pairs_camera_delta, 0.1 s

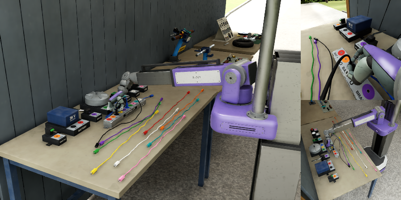R -195 75 1882, 22 94 -25, -97 19 -14, 0, tips 19 37 105, 19 59 103, 7 32 70, -8 29 63, -17 31 56. Base. Camera 805, 1 -93 -37

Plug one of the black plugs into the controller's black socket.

position x=+0 y=+2 z=+1 thumb thumb_x=+2 thumb_y=+26 thumb_z=-21 index index_x=+6 index_y=-22 index_z=-19 middle middle_x=+0 middle_y=+0 middle_z=+2 ring ring_x=-1 ring_y=+0 ring_z=+1 little little_x=+0 little_y=+1 little_z=+3 | base forward=+0 left=+0 turn_left=+0.0
